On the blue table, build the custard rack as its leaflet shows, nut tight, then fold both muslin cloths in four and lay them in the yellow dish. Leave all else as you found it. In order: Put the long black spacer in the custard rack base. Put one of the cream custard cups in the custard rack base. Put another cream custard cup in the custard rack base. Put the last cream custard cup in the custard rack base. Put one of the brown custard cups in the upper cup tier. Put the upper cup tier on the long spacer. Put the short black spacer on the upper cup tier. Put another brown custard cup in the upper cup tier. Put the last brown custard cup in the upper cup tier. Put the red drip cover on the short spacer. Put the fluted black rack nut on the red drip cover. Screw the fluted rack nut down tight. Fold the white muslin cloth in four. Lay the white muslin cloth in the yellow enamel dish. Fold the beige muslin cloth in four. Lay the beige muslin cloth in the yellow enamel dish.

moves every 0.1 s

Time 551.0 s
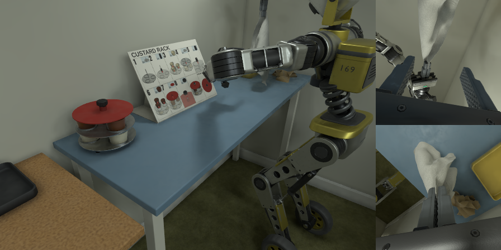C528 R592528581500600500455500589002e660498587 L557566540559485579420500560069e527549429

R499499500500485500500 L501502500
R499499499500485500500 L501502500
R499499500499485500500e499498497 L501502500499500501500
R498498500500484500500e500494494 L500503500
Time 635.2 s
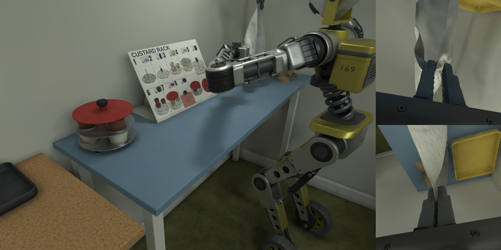C528 R591519587524593528423501564002e647487565 L568565556552512584415500553012e524562439

hold
hold
L499504497502501499504
L496508494504502498512
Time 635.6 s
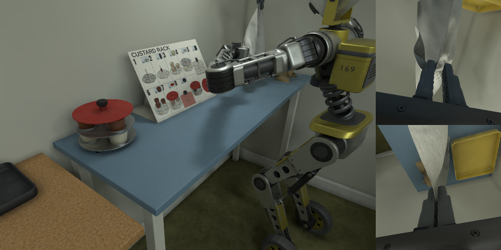C528 R591519587524593528423501564002e647487565 L568565556553511584415500553016e525563439

L493511490505502497500
L493512488506503496508
L492513487507503495500
L492514488507503496505
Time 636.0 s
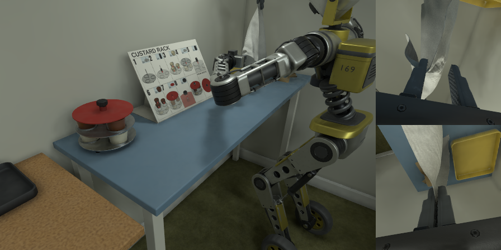C528 R591519587524593528423501564002e647487565 L564570551557500582418501557032e529571434

L493512489506503496500e508511492
L494510490505502497503
L495508492504502498500
L497506495503502498500
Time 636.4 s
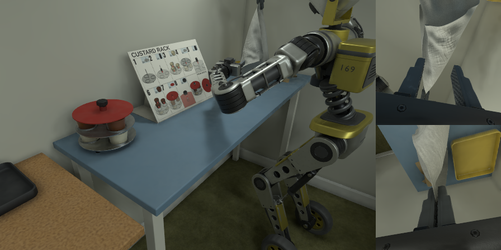C528 R591519587524593528423501564002e647487565 L561575547559491580420500560040e532576431

L499503498
hold
hold
hold
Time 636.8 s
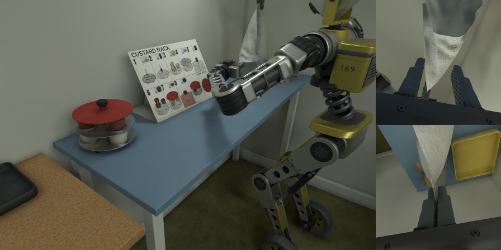C528 R591519587524593528423501564002e647487565 L561576546560489579420500560040e533577430

hold
hold
hold
hold
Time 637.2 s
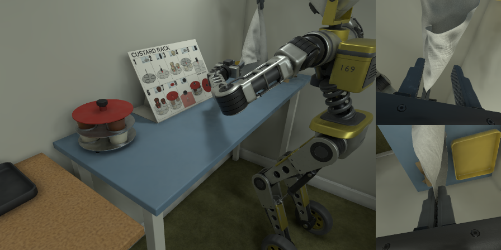C528 R591519587524593528423501564002e647487565 L561576546560490579420500560040e533577431

hold
hold
hold
hold
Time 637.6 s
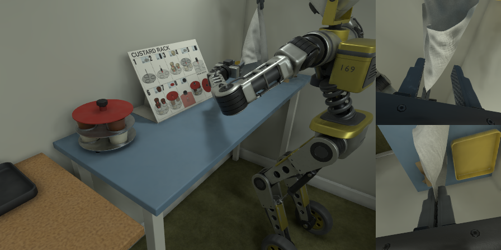C528 R591519587524593528423501564002e647487565 L561576546560490579420500560040e533577431

hold
hold
hold
hold
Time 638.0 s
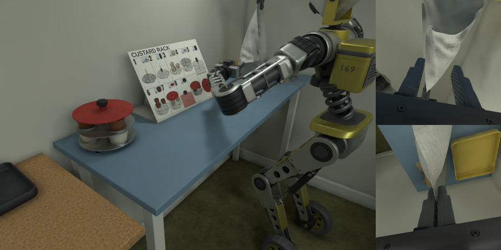C528 R591519587524593528423501564002e647487565 L561576546560490579420500560040e533577431

hold
hold
hold
hold
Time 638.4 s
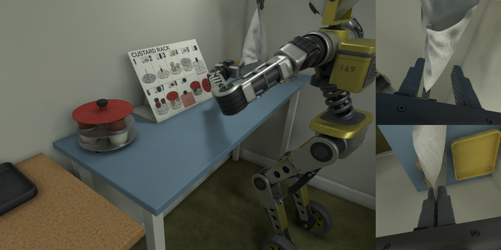C528 R591519587524593528423501564002e647487565 L561576546560490579420500560040e533577431

hold
hold
hold
hold
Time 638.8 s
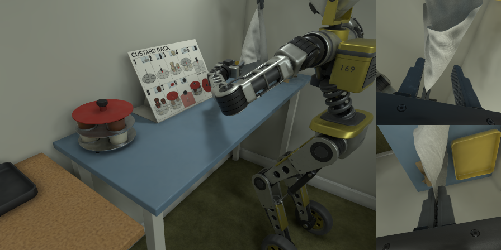C528 R591519587524593528423501564002e647487565 L561576546560490579420500560040e533577431

hold
hold
hold
hold
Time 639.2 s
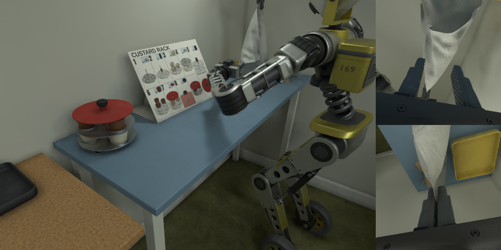C528 R591519587524593528423501564002e647487565 L561576546560490579420500560040e533577431

hold
hold
hold
hold
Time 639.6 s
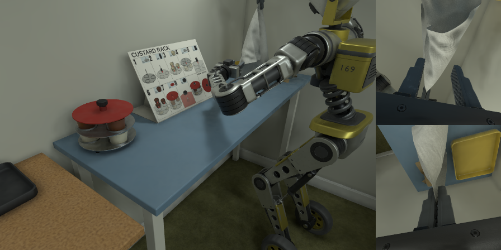C528 R591519587524593528423501564002e647487565 L561576546560490579420500560040e533577431

hold
hold
hold
hold
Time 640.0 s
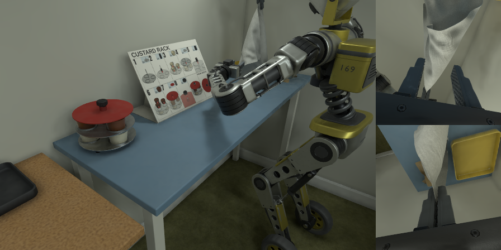C528 R591519587524593528423501564002e647487565 L561576546560490579420500560040e533577431

hold
hold
hold
hold
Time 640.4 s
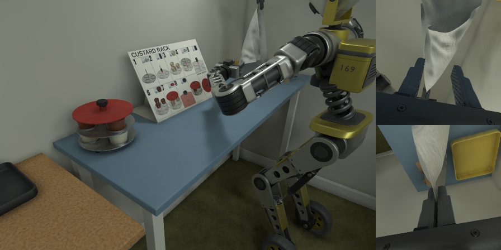C528 R591519587524593528423501564002e647487565 L561576546560490579420500560040e533577431

hold
hold
hold
hold
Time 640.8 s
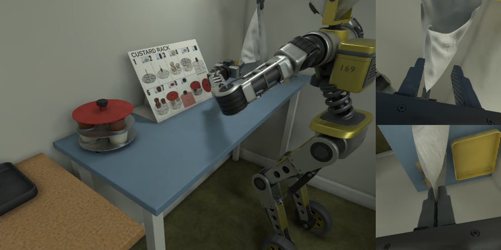C528 R591519587524593528423501564002e647487565 L561576546560490579420500560040e533577431

hold
hold
hold
hold
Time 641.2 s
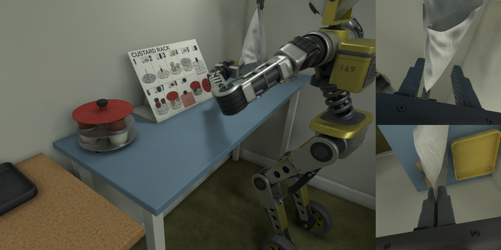C528 R591519587524593528423501564002e647487565 L561576546560490579420500560040e533577431

hold
hold
hold
hold
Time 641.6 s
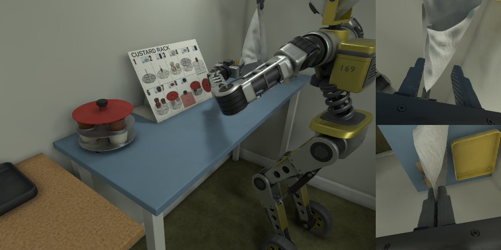C528 R591519587524593528423501564002e647487565 L561576546560490579420500560040e533577431

hold
hold
hold
hold
